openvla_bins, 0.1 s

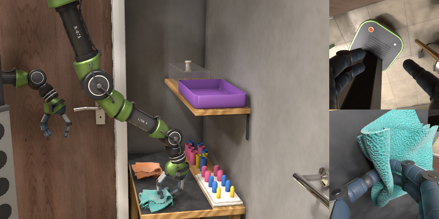R 3 327 1625, -37 91 19, -92 -35 -17, 7, tips 0 -10 143, 12 13 145, -12 14 146. L -447 100 1765, 0 97 24, 98 5 -18, 56, tips 0 37 145, 12 -36 147, -12 -36 146. Base. Camera 1480, 0 -97 -24

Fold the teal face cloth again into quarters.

128 127 127 128 128 128 0 128 128 128 128 127 128 128 128 128 128 128 128 128 128 128 112 128 128 128 128 128 128 128 128 128 128 128 128
